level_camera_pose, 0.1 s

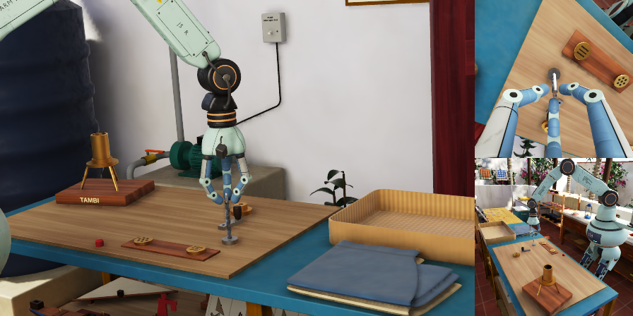R -55 447 1583, -1 100 -1, -85 -1 52, 20, tips 0 -18 147, 16 9 146, -16 9 147. Base. Camera 1244, -2 23 97, 100 8 0
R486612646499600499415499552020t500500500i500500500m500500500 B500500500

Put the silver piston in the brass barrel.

R486615646500600499415500552010t500505500i496498500m504497500
